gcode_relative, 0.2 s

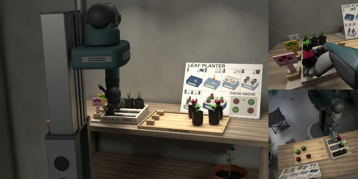R -7 464 67, -56 47 -68, 65 76 -1, 48, tips 15 12 125, 21 75 126, 4 75 125. Base. Camera 363 -1516 634, -12 97 -22, 99 11 -4

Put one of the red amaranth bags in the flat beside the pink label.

G91 G1 X0.0 Y0.2 Z3.2 A0.0 B0.0 C0.0 S74.6
M100 (thumb) 0.0 -9.8 -1.0
M100 (index) 0.1 13.8 -1.0
M100 (middle) 0.0 12.2 0.0
